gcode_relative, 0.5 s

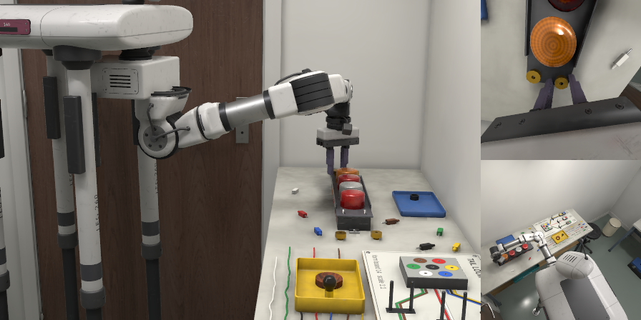R 583 401 915, 1 -1 -100, -77 -64 0, 30. Base. Camera 906 -1405 1389, -31 92 -24, 95 32 0

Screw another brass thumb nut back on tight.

G91 G1 X-0.8 Y-0.1 Z-1.1 A-0.4 B0.9 C63.4 S30.2
